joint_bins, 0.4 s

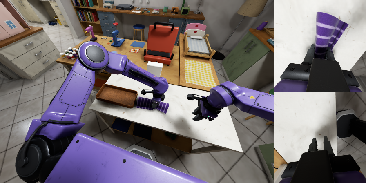R joints 144 52 35 127 88 79 -59, 403 -225 114, 0 0 -100, -100 -2 0, 24. L joints 115 6 49 93 -45 -64 -2, 467 3 15, 0 0 -100, -100 -3 0, 36. Torso joints 669. Base. Camera 121 22 596, 57 18 -80, 31 -95 0

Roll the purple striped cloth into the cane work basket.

128 128 128 128 128 128 128 64 128 128 128 128 128 128 128 78 128 128 128 128
